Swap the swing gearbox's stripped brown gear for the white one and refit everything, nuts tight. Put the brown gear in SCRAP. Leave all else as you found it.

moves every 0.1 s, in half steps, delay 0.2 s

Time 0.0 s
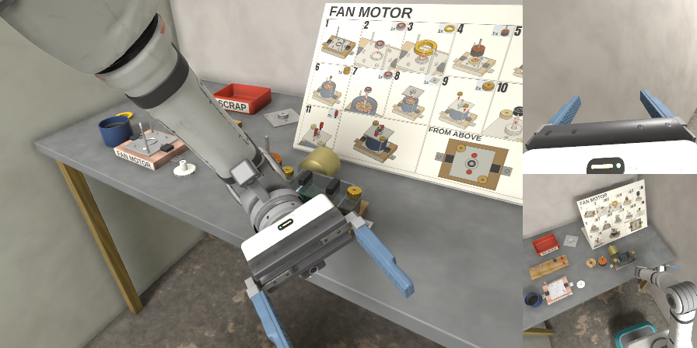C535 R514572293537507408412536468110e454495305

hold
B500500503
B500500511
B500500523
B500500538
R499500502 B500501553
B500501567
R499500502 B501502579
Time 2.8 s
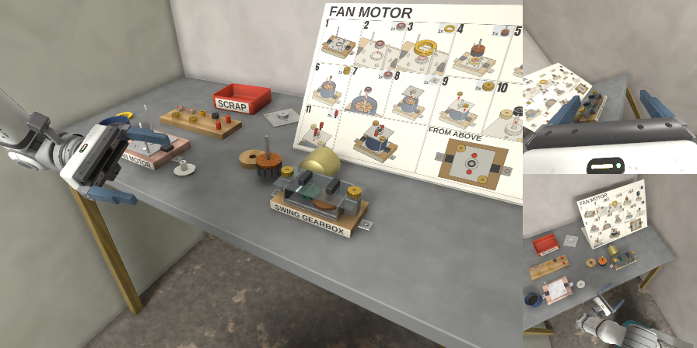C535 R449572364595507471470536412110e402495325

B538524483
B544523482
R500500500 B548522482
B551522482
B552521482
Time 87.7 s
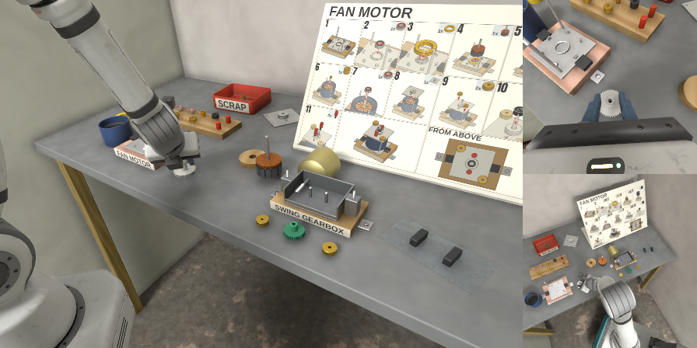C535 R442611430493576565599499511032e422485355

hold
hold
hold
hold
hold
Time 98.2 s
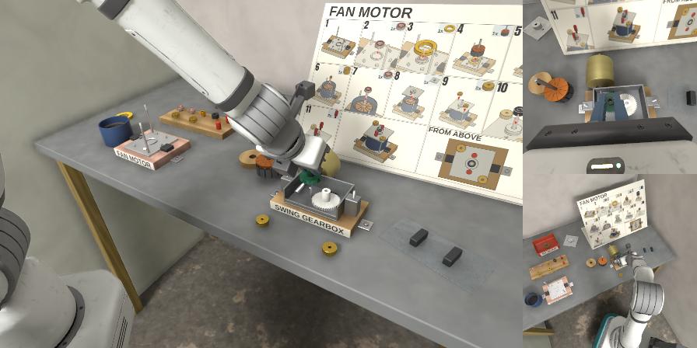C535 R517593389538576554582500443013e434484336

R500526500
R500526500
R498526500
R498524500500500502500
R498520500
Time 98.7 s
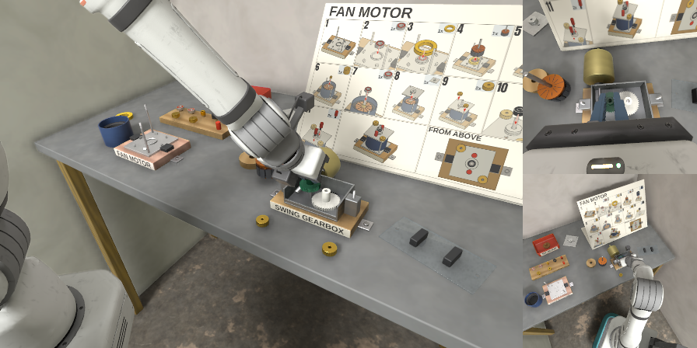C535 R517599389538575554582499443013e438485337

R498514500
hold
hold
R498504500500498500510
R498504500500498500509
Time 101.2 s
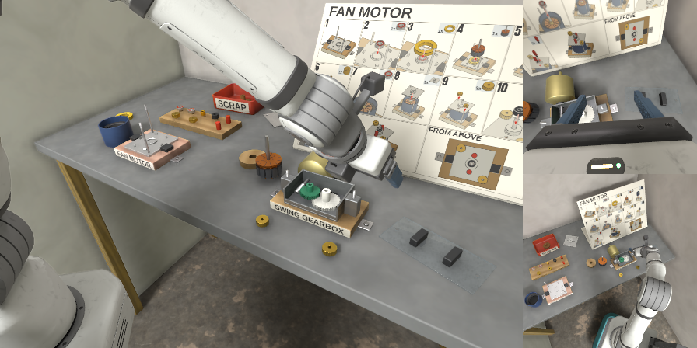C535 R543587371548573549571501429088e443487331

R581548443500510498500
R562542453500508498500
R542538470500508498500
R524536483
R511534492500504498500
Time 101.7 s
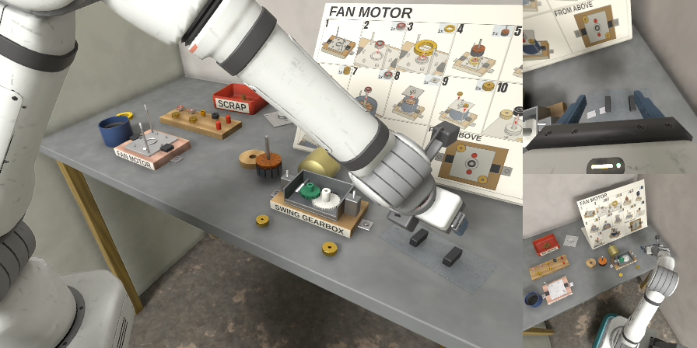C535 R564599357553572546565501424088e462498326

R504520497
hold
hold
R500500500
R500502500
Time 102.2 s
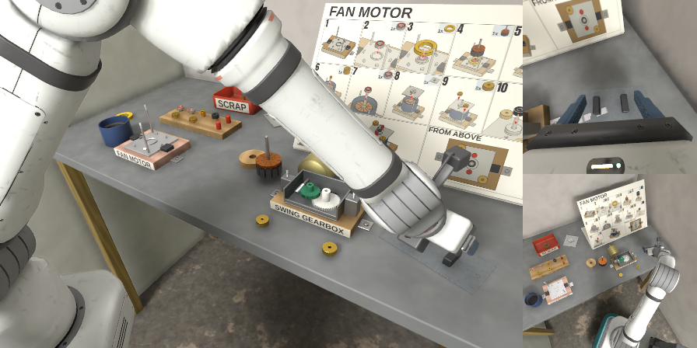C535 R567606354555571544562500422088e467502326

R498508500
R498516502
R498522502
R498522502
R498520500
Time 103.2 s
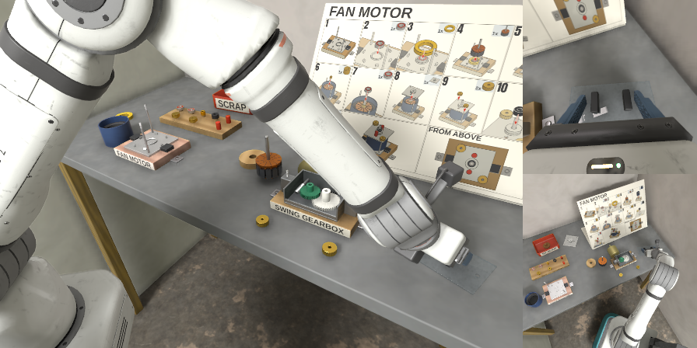C535 R567612355555571544562500422088e470505326

hold
hold
R500500500
hold
hold
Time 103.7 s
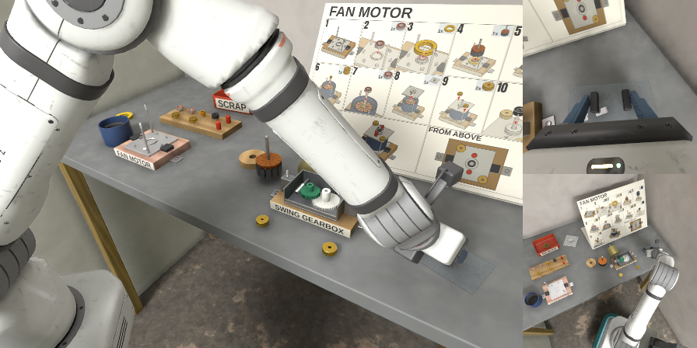C535 R567612355555571544562500422072e470505326

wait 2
R500482500
R498462502500498500500
R491430507500492500500
R478412517500488500500
R456410532500486500500
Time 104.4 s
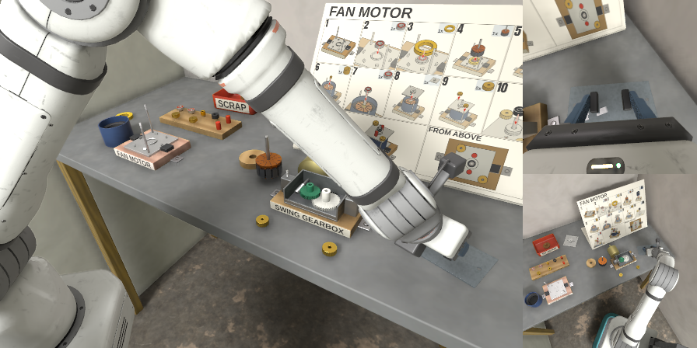C535 R567607355555571545563500422071e468503326

R434424547500484500500
R417450560500484500500
R408472565502486502500
R402490570502486502500
R402496570500486500500
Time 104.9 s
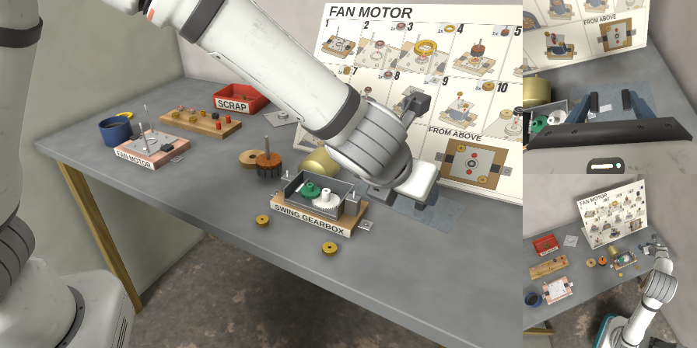C535 R552589365549571551573500431071e452492328

R402498568500486500500
R406498563500488500500
R422500553500490502500
R443506540500492502500
R469514522500494502500
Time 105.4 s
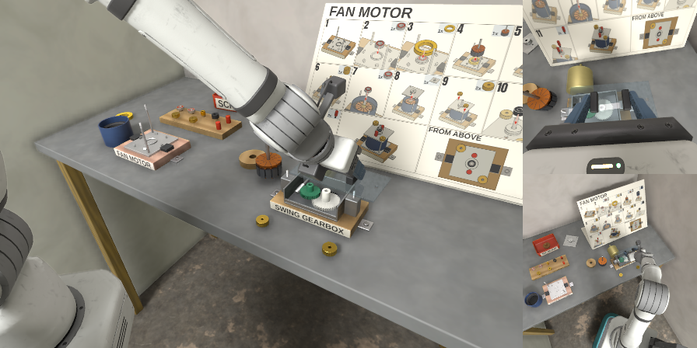C535 R527588382543571556579500439071e437484332

R483520510500494500500
R495514505
hold
hold
hold
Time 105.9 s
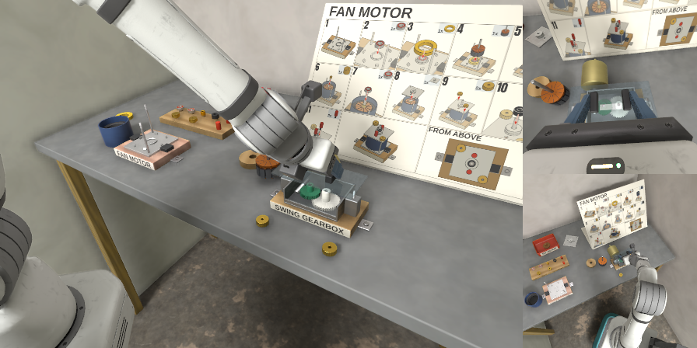C535 R521591387540571558582500443071e435484334

R502508500
R502518500
R502524500
R500524500
R500522500
R500520500
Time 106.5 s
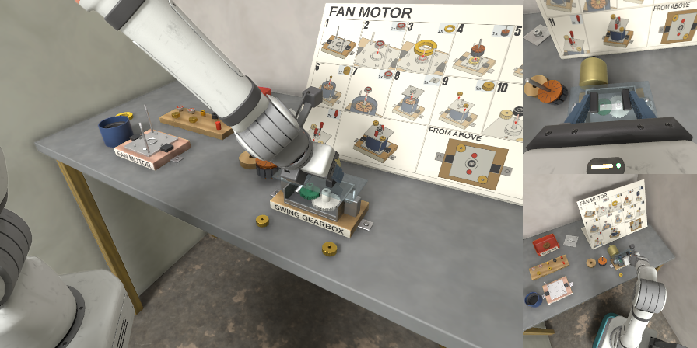C535 R521594387540571558582500443071e437485334

R500512500
hold
hold
R500504500500500500516
hold
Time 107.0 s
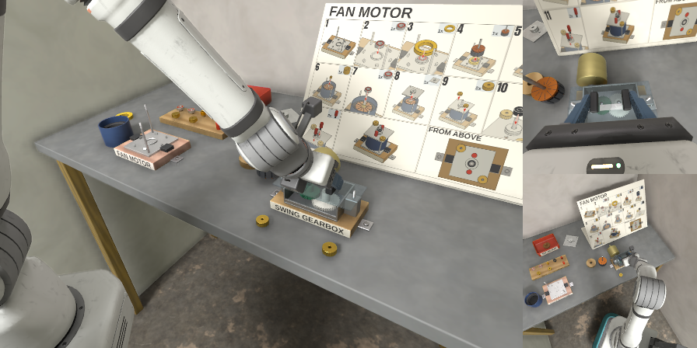C535 R521598386540571558582500443071e440486335

hold
R500500502
hold
hold
R500498500
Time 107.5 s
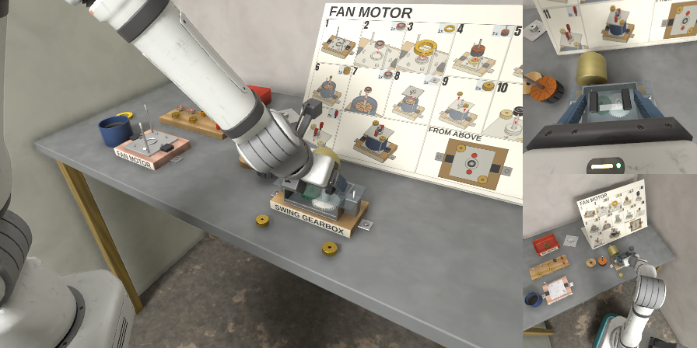C535 R521598387540571558582500443087e440486335

R500482500
R500464500496494499460
R494452497474466483460
R485456492449436469460
R470472488436414460460
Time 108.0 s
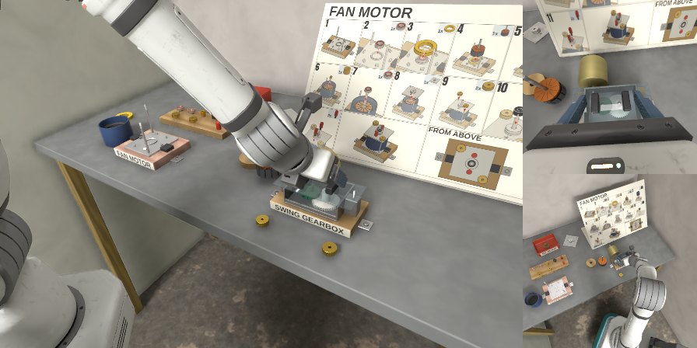C535 R521595387540571558583499444087e438485335

R453492484434404462465
R441512480437398466500
R434522477439394470500
R430528477442390476500
R434528477445388481500
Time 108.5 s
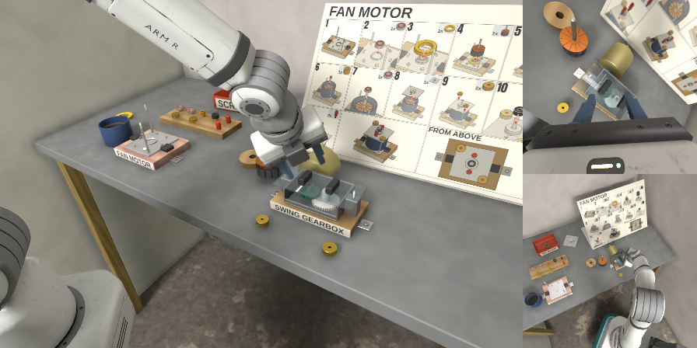C535 R512590383528586542589460522048e428481334

R440536478450386489500
R451542480455384494500
R462550485458382502500
R470552488462384505500
R481550491471400508500
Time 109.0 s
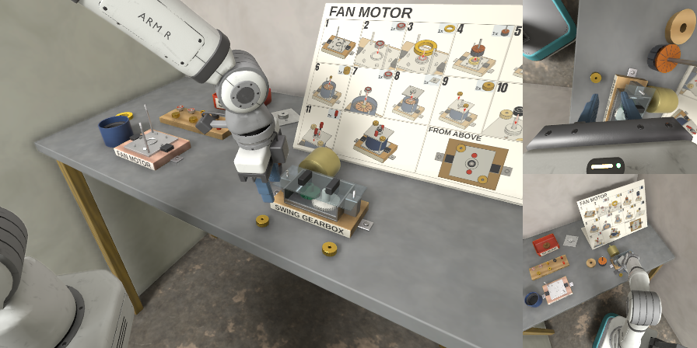C535 R496598378513597519517479596040e426481336

R489542493479422509500
R495524497489456506500
R500508500496484503500
hold
hold
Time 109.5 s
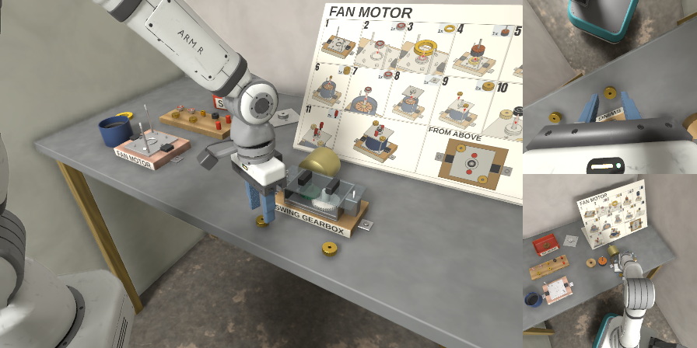C535 R492609376500600500444500583040e435485343

R500512500
R498524498
R498530498
R498528500
R498518500
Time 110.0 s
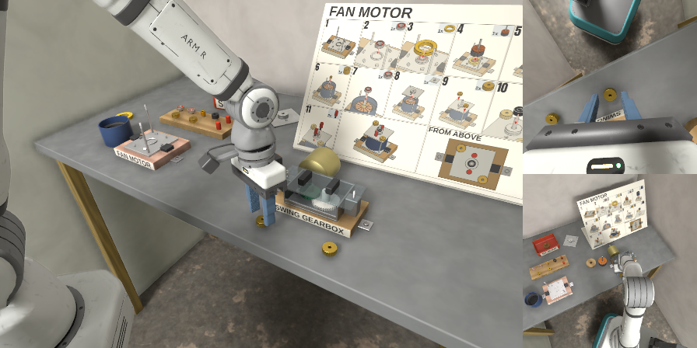C535 R491612375500600500443500582040e436486344

hold
hold
R500498500500500500473
hold
hold
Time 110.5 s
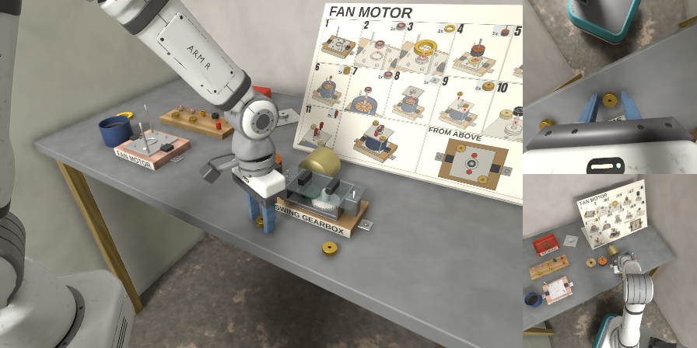C535 R491615375500600500444500583040e438487345

R500500500
hold
hold
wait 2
R500484500500482500500
R502464500500458500500
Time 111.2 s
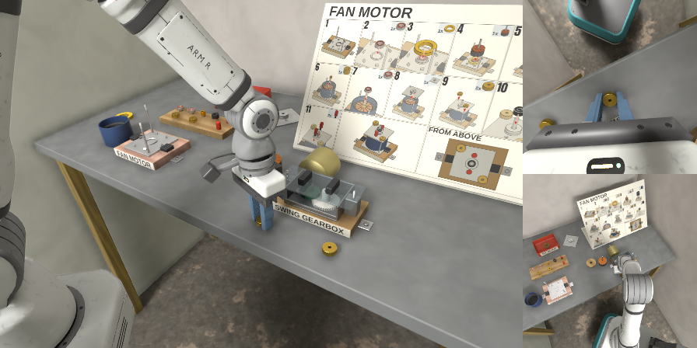C535 R491615376500600500444500583024e438487345

R505448503500422500500
R505444507500394500500
R510444515500378500500
R513446518500376502500
R520450526498374502500
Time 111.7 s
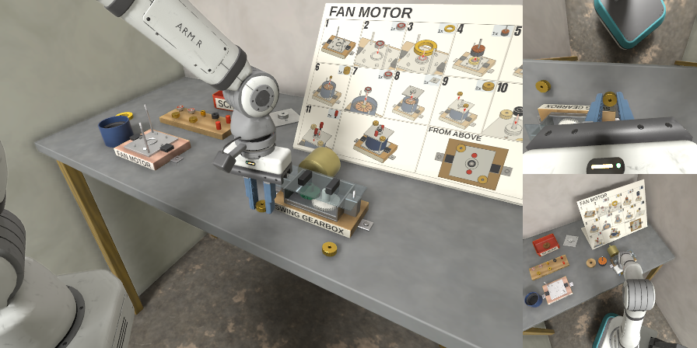C535 R492605377500600500407500536024e433485342

R522456531498374500500
R527462537500374500500
R530464540500374502500
R532468544500374502500
R532470546500376500500
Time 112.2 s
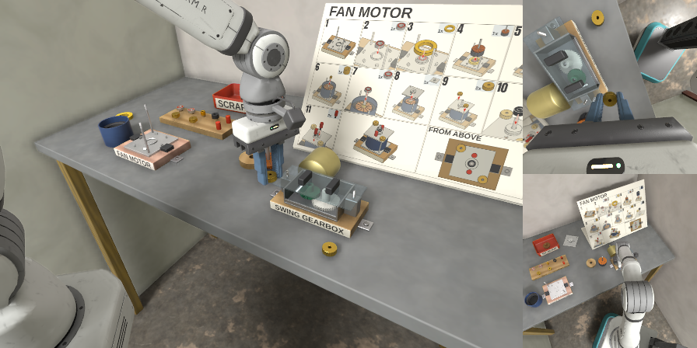C535 R497593384500600500426500433024e431484343

R530476542500384500500
R525484535500394502500
R517500522500410502500
R508512511502430500500
R503512504502458500500
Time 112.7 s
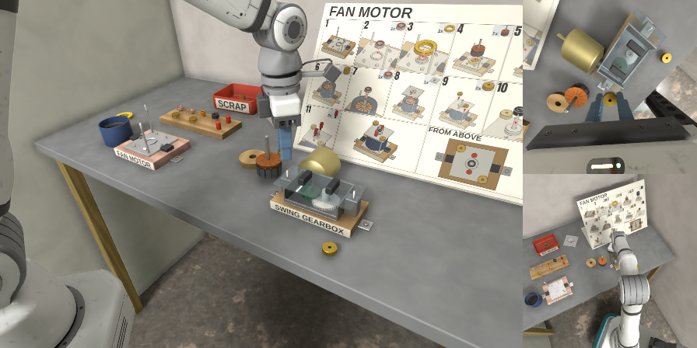C535 R504587394500600500518500402024e436487348

hold
hold
hold
R498512500
R500526500
R500534502
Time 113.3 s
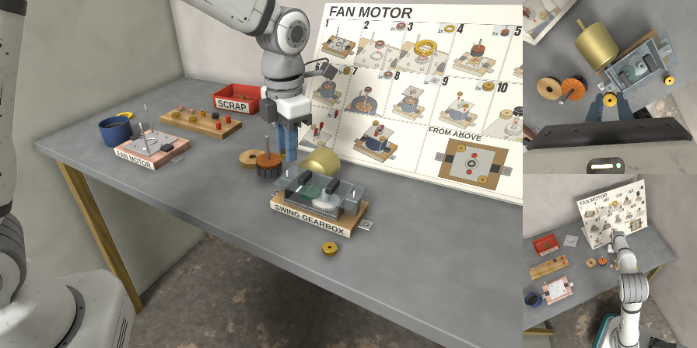C535 R505589395500600500542500409024e438488349

R500532500
R498528500
R500522500
R500518500
R500516500500506500500
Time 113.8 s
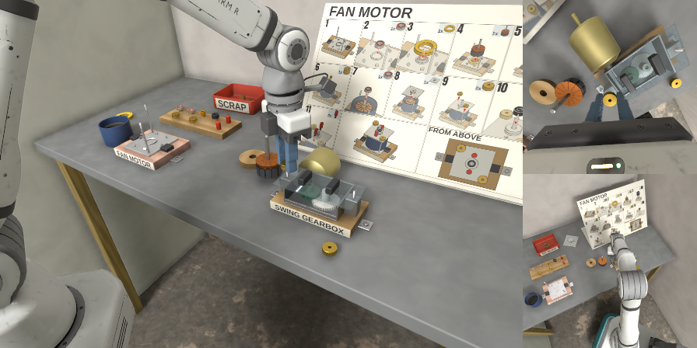C535 R505596395500600500542500409024e440489351

R500510500500532500500
R500504500500564500500
R500504500500596498500
R498504500500616498500
R498504500500626498500
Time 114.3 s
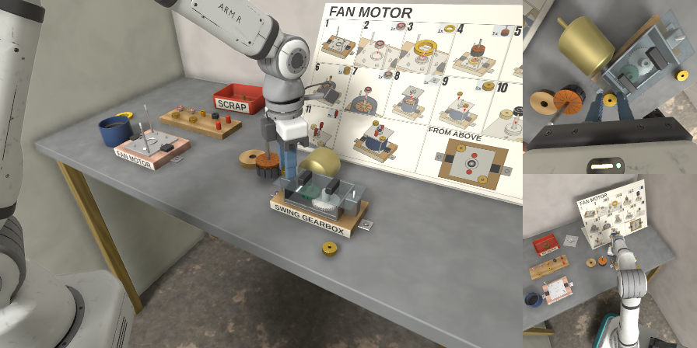C535 R505599395500600501522501402024e441490351

R498504500500630498500
R498504500500630498500
R498504500500628498500
R498504502500628498500
R498504502500630498500
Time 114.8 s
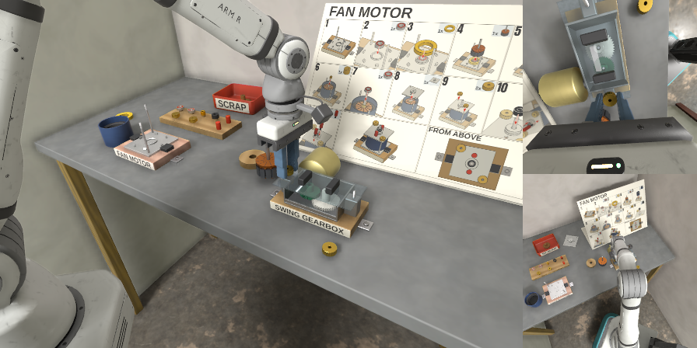C535 R505599395500600501425500434024e441490351

R498504502500630498500
R498504502500630498500
R498504502500628498500
R498504502498628498500
R498504502498628498500
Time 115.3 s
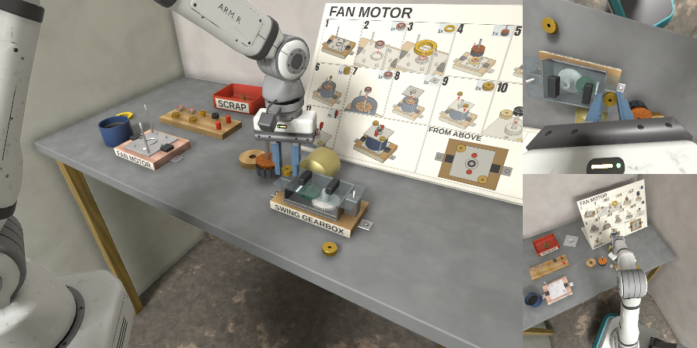C535 R505599395500600501408499539024e441490351

R500504502498630498500
R500504502498630498500
R500504502498630498500
R500504502498628498500
R500504502498628498500
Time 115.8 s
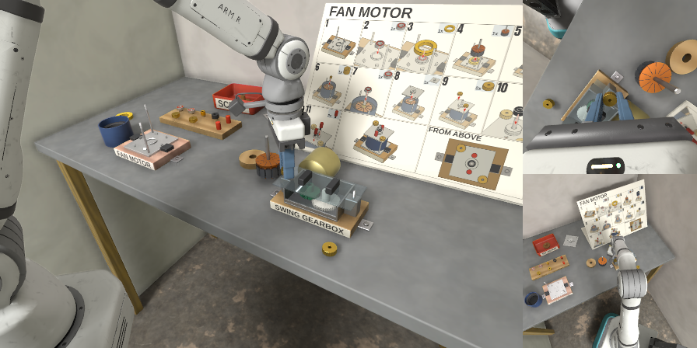C535 R505599395500600501495499600024e441490351

R500504502498628498500
R500504502498630498500
R500504502498630500500
R500504502498628500500
R500504500498628500500
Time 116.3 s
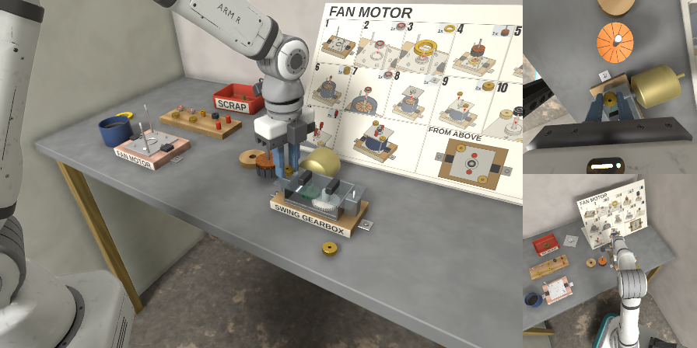C535 R505599395500600501588500548024e441490351

R500504500498626500500
R500504500498612500500
R500504500498590500500
R500504500498554500500
hold
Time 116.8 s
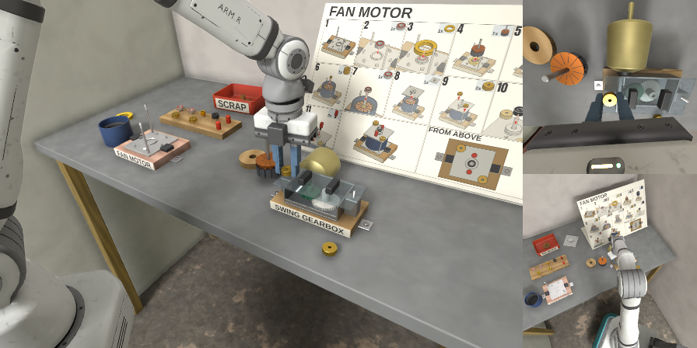C535 R505599395500600501584500446024e441490351

R500504500498506500500
hold
hold
R500504500498500500510
hold
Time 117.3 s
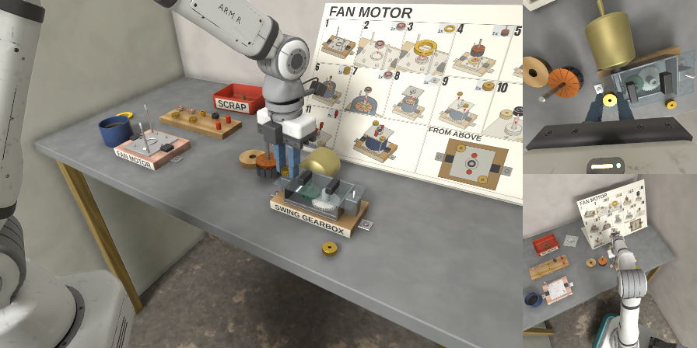C535 R505599395500600501569501427024e441490351

hold
hold
R500498500500494500500
R500498500500468500500
R500500500500436500500
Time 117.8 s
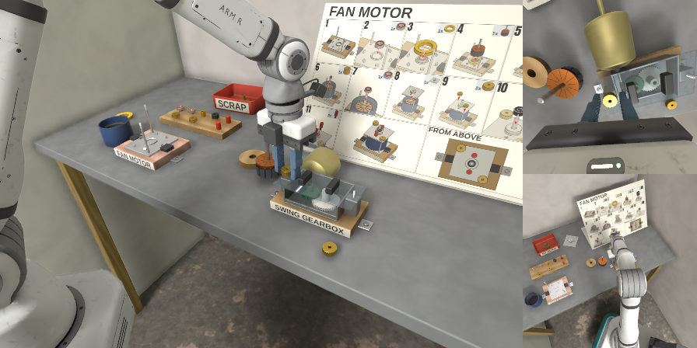C535 R505600395500600500569500427034e442490352

R500500500500404500500
R500500500500384500500
R500500500500374502500
R500500500500372502500
R500500500500372502500
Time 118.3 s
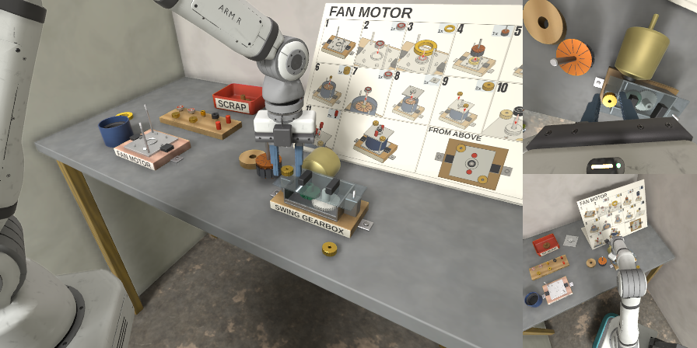C535 R505600395500600500600500491034e442490351

R500498500500374500500
R500498500500374500500
R500500500500372500500
R500500500498372502500
R500500500498372502500
